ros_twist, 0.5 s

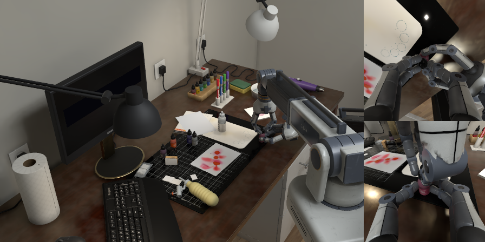R 663 171 32, 39 84 -38, 91 -42 0, 19, tips 0 -19 145, 12 18 146, -12 17 146. L 665 175 67, 0 0 -100, -13 -99 0, 10, tips 0 14 145, 12 -14 146, -12 -13 146. Camera -788 723 1113, 83 -12 -54, -17 -98 -4

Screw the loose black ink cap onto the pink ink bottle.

right_twist: {linear: {x: 0.000, y: 0.000, z: 0.000}, angular: {x: 0.00, y: 0.00, z: 0.00}}
right_gripper: {position: 0.005}
right_thumb: {thumb_x: 0.000, thumb_y: 0.000, thumb_z: 0.000}
right_index: {index_x: 0.000, index_y: 0.000, index_z: 0.000}
right_middle: {middle_x: 0.000, middle_y: 0.000, middle_z: 0.000}
left_twist: {linear: {x: -0.003, y: 0.003, z: -0.001}, angular: {x: 0.01, y: 0.00, z: -2.05}}
left_gripper: {position: 0.000}
left_thumb: {thumb_x: 0.000, thumb_y: 0.000, thumb_z: 0.000}
left_index: {index_x: 0.000, index_y: 0.000, index_z: 0.000}
left_middle: {middle_x: 0.000, middle_y: 0.000, middle_z: 0.000}
